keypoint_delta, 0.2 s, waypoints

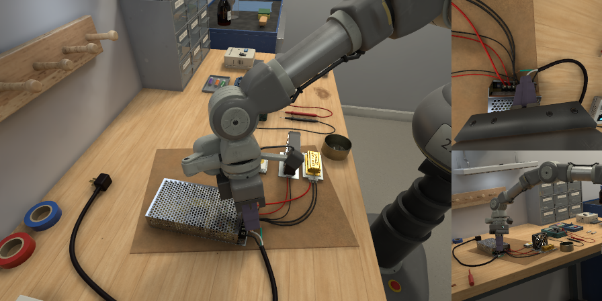R 46 423 245, 17 95 -26, 11 -28 -95, 0. Camera 1360, -1 69 73, 100 1 0

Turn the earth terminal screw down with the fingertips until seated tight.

R512502503483500489470500490
